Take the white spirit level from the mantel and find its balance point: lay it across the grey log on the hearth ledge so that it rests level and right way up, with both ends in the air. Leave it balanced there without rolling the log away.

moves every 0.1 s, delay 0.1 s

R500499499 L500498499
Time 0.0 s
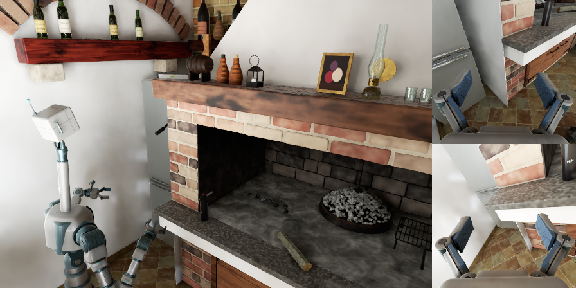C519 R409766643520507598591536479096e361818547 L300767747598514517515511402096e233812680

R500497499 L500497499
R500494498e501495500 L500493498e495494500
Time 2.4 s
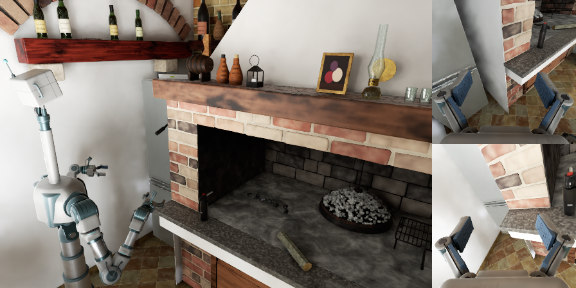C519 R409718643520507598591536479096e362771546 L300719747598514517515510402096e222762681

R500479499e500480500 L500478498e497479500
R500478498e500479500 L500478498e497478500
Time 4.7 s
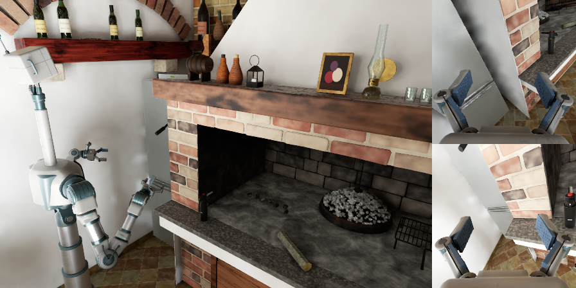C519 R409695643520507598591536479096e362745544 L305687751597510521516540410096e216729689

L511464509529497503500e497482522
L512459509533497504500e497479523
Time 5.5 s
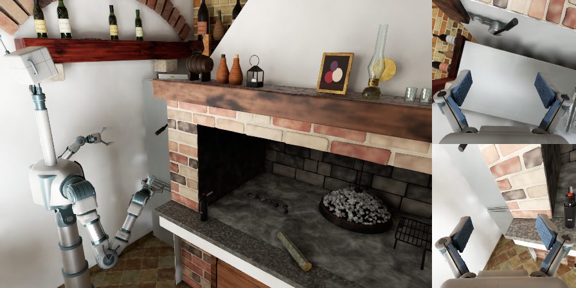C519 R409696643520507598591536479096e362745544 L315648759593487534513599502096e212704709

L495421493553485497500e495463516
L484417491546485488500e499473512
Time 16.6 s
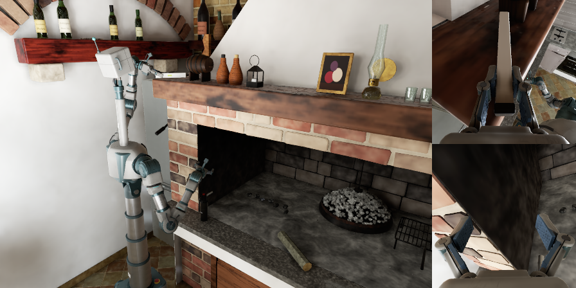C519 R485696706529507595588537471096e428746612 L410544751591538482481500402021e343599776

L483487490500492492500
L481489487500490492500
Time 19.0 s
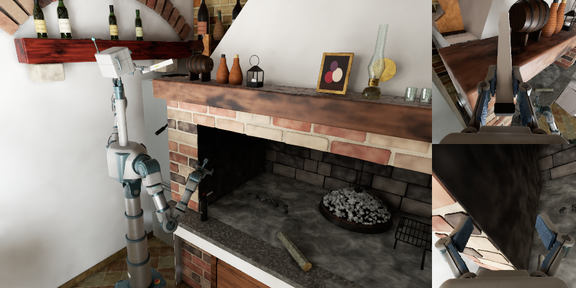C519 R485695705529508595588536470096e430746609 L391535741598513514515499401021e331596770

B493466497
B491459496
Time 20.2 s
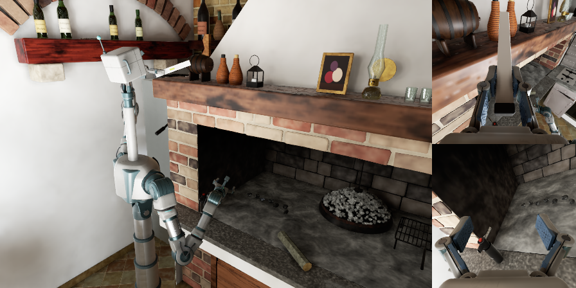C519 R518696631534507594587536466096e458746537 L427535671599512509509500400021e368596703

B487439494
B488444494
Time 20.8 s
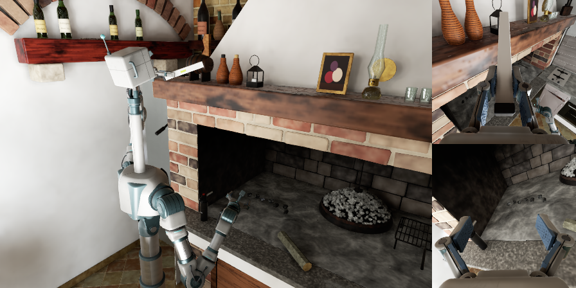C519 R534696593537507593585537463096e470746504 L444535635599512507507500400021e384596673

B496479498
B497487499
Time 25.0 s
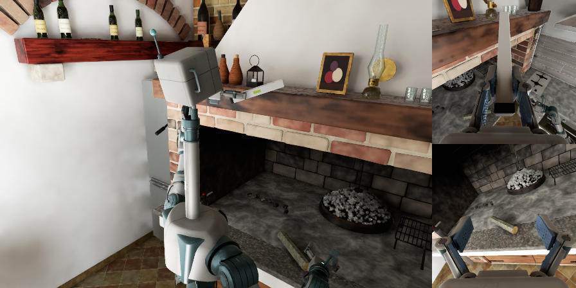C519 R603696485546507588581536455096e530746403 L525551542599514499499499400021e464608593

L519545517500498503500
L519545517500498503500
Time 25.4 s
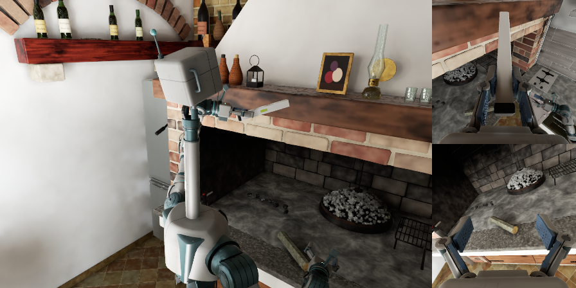C519 R603696485546507588581536455096e530746403 L534572550598518502502499400021e463621603

L520545516500498503500
L520545517500498502500e493528514
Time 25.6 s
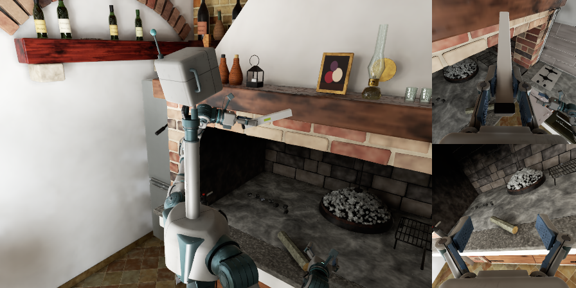C519 R603696485546507588581536455096e530746403 L539583554598520502503499400021e463627606

L520545516499498502500e491527513
L519544516499498502500e494527511
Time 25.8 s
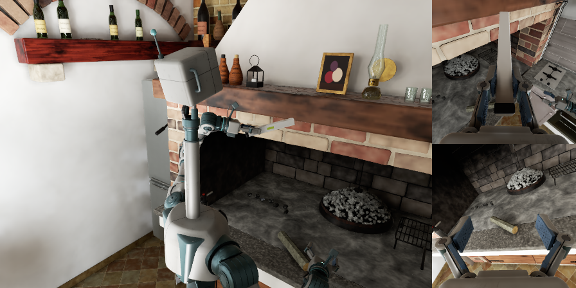C519 R603696485546507588581536455096e530746403 L544593557598521504504499400021e461633609

L519544516500498503500e494526510
L520545516500498503500e494524508
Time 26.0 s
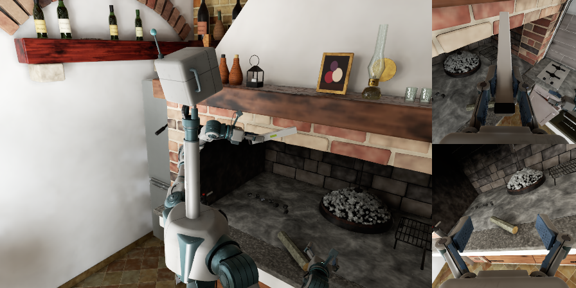C519 R603696485546507588581536455096e530745403 L548601560597522505506499400021e460636610

L520545516500498502500
L519546516500498502500
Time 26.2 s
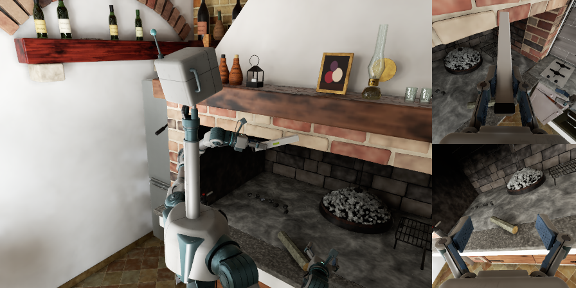C519 R603696485546507588581536455096e530745403 L554614565597525507507499400021e458645613

L518545516500498502500
L518545515500498502500
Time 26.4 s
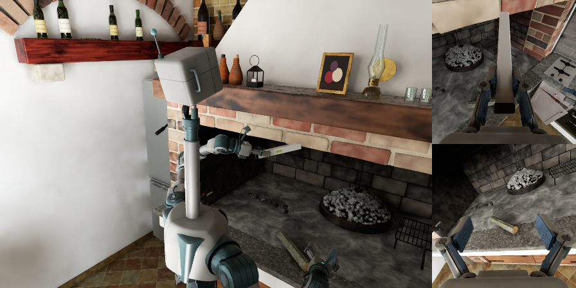C519 R603696485546507588581536455096e530745403 L557622568596526508508499400021e458647614

L518546514500498503500
L518547514500498503500e498517502
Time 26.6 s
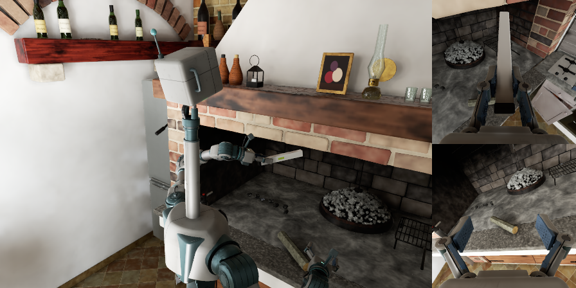C519 R603696485546507588581536455096e530745403 L563635572596528509510499401021e457655615

L517547514500498502500
L516547514500498502500
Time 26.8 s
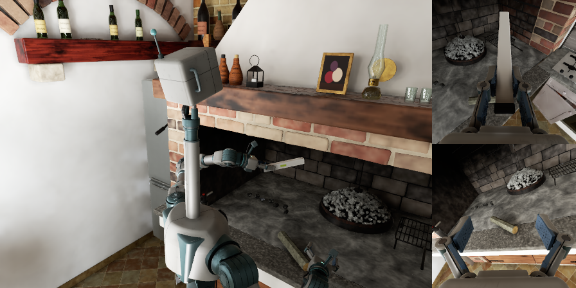C519 R603696485546507588581536455096e530746403 L567646575595530511512499401021e457658615

L515547514500498502500
L515547513500498502500
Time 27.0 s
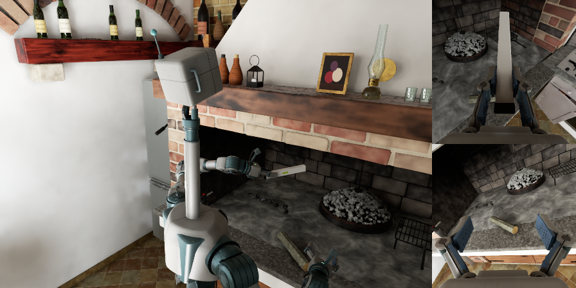C519 R603696485546507588581536455096e530746403 L571656578594532512513499401021e457663616

L515548513500498502500
L514548512499498502500e506518499
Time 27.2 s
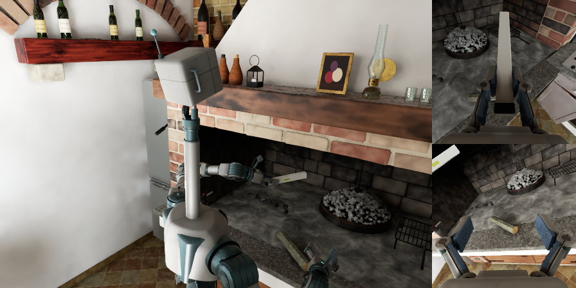C519 R603696485546507588581536455096e530746403 L573665581594533513514499401021e457666616

L513548512499498502500e505516499
L512548511500498502500e507520498
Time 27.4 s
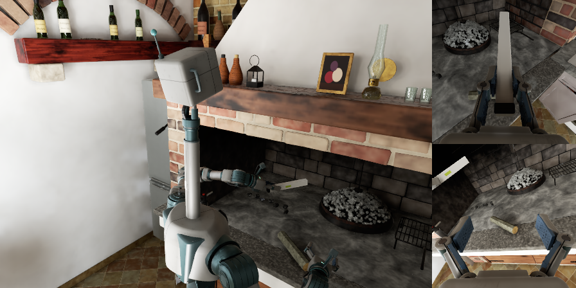C519 R603696485546507588581536455096e530746403 L577676584593535514515499401021e458670615

L512549511500498502500e509522497
L512550511500498502500e509521497
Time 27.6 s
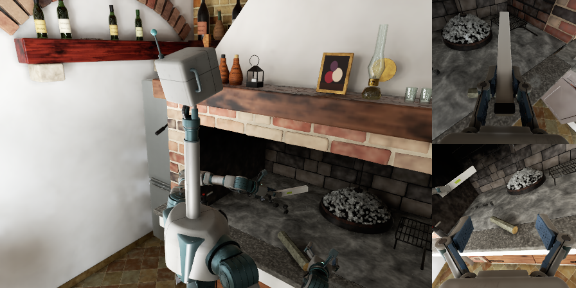C519 R603695485546507588581536455096e529745403 L581690587592536516517499401021e460676615

L511549510500498502500e510521496
L510545509500498502500e509521496
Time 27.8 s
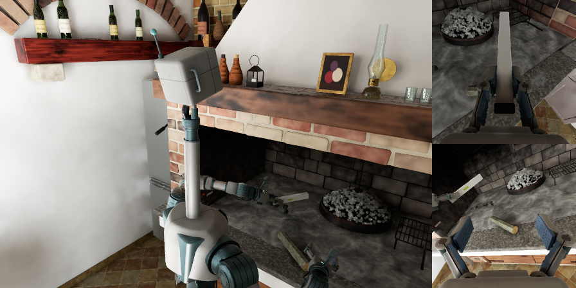C519 R603696485546507588581536455096e529746403 L584701589591538517518499402021e462681614

L509540508e508532492
L509538507500499501500e505555483
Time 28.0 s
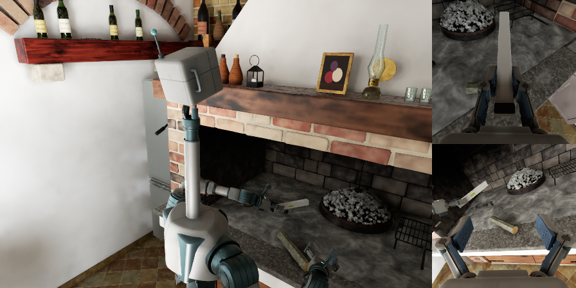C519 R603696485546507588581536455096e530746403 L586712591590539518519500402021e464687612

L509541508500498501500e504570473
L509544510500497501500e504572464
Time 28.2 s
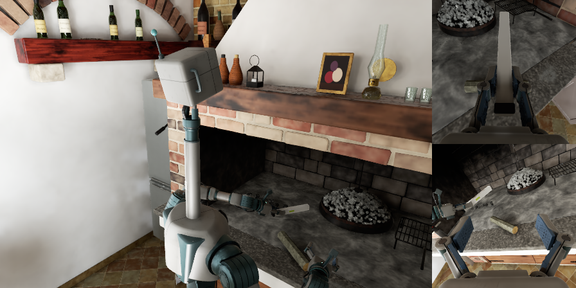C519 R603696485546507588581536455096e530746403 L589721593590541518520499402021e464702607

L510547511500497501500e507569457
L510548511500497502500e510560453
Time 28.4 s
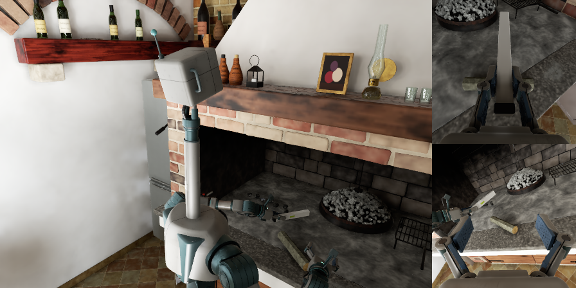C519 R603696485546508588581536455096e530746403 L590728595589541519521499402021e464709603

L510548509e513549454
L511545507501498501500e515536460
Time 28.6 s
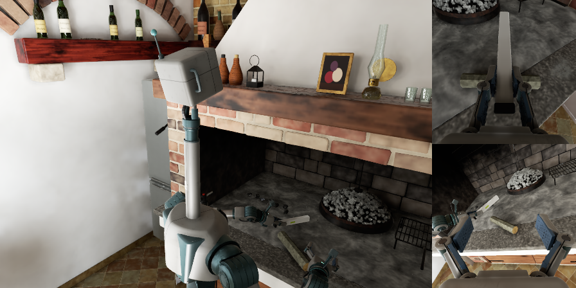C519 R603696485546508588581536455096e530746403 L593740597588543520522500403021e466722593

L511542505e517524468
L512538504e517515476
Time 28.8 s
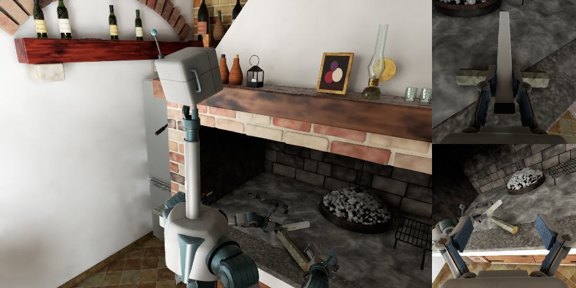C519 R603696485546507588581536455096e530746403 L595750599587544521523500403021e468730584

L511534503e517508484
L509527503e516504489
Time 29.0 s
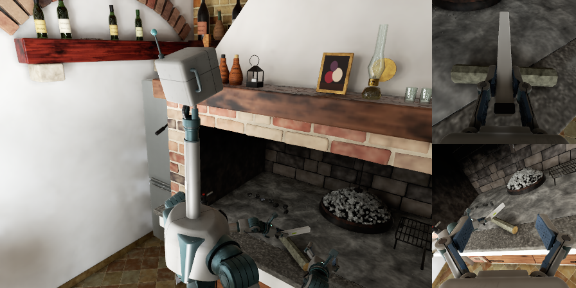C519 R603696485546507588581536455096e530746403 L598760600587544522524501403021e471734579

L507517502e513502491
L504509501e510502493
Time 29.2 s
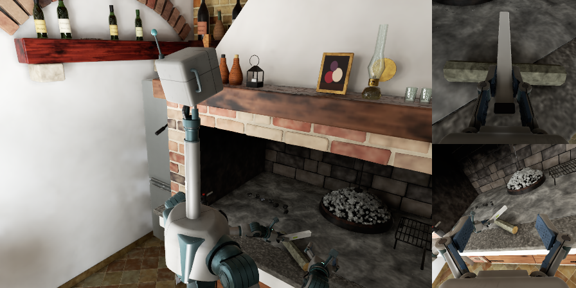C519 R603696485546507588581536455096e530746403 L600767600587544522524501403021e474735576

L501503500
hold
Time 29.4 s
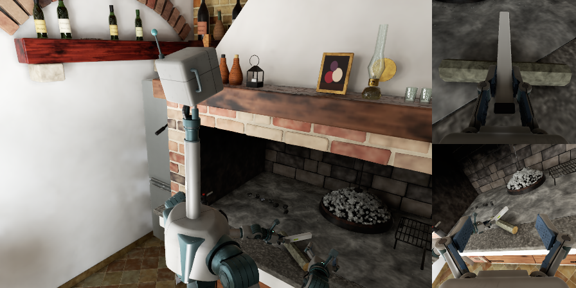C519 R603696485546507588581536455096e530746403 L602770601587544522524501403021e476736574

L499497499
hold
hold
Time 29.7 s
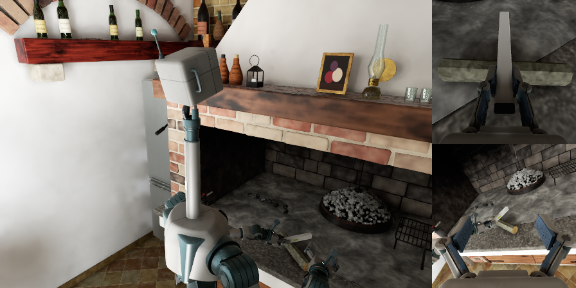C519 R603696485546507588581536455096e530746403 L602770601587544522524501403021e476736574

hold
L500497499
L501497499
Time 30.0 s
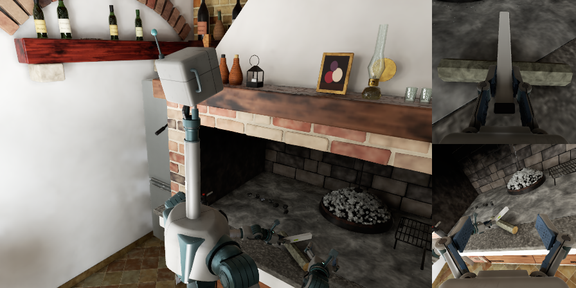C519 R603696485546507588581536455096e530746403 L602770600587544522524501403021e476736574

hold
hold
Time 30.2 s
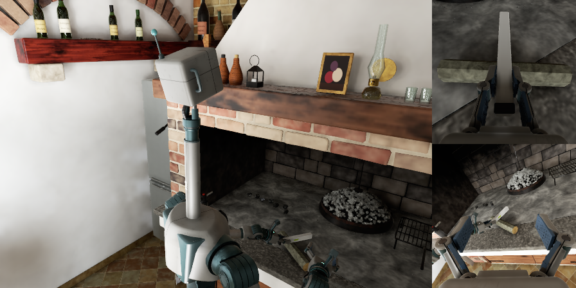C519 R603696485546507588581536455096e530746403 L602770600587544522524501403021e476736574

hold
L499499500
L498501500
L498503499e503503494
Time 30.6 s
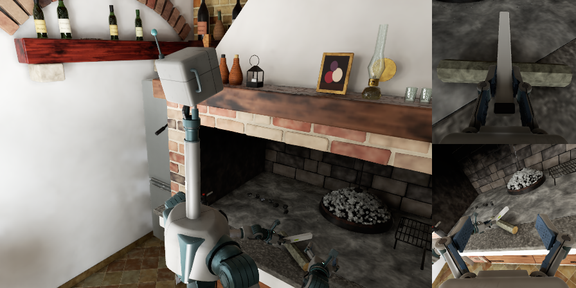C519 R603696485546507588581536455096e530746403 L602770601587544522524501403021e476736574

L498504499e503504492
L499504499e503503493
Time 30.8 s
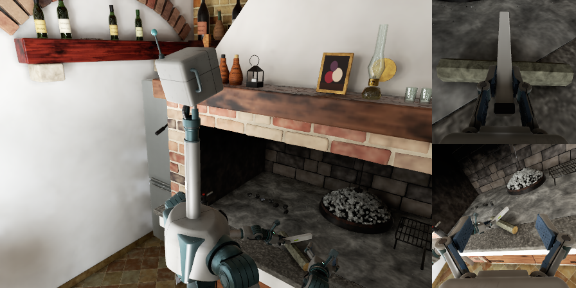C519 R603696485546507588581536455096e530746403 L602771600587544522524500403021e477737572

L499503500e503502495
L498503500e503502495
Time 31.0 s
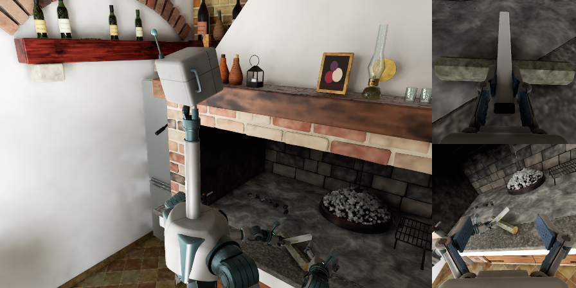C519 R603696485546507588581536455096e530746403 L602773600587544522524501403021e477737571

L498503499e503502495
L498503499500500499500e503502495
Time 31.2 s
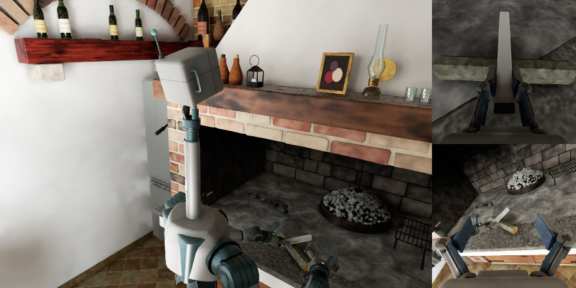C519 R603696485546507588581536455096e530746403 L602774600587544522524501403021e477738570

L498503500e503501496
L499503499e504501496
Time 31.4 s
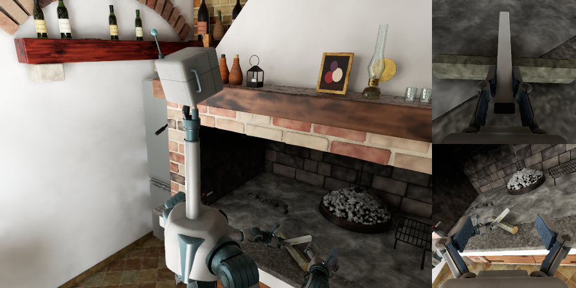C519 R603696485546507588581536455096e529746403 L602775600587543522524500403021e477738569

L499504499e504502495
L498503499500500500500e503501497
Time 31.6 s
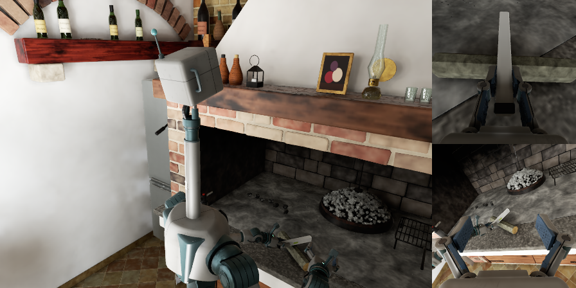C519 R603696485546507588581536455096e530746403 L602776600587543522524500403021e478739568

L498501500e503500499
L499500500
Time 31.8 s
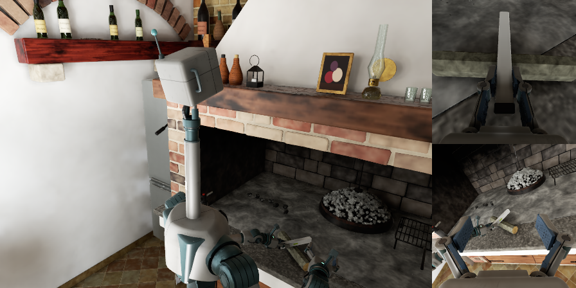C519 R603696485546507588581537455096e530746403 L602777600587544522524500403021e478739568

L499500500
L499498499
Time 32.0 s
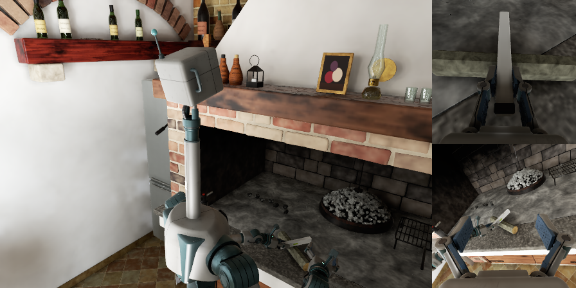C519 R603696485546507588581536455096e530746403 L602777600588543522524500403021e478739568

hold
hold
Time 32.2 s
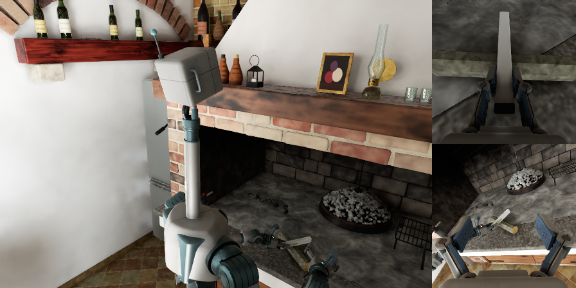C519 R603696485546507588581536455096e530746403 L602777600588543522524500403021e478739567

hold
hold
hold
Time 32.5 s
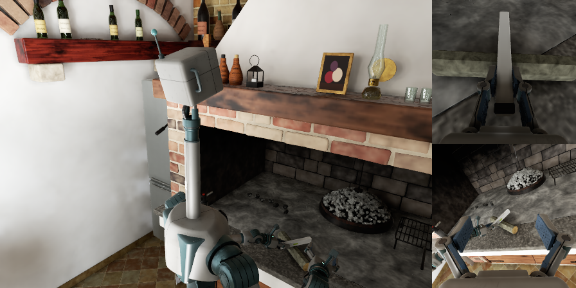C519 R603696485546507588581536455096e530746403 L602777600587543522524500403021e478739567

L499498499500500500524
hold
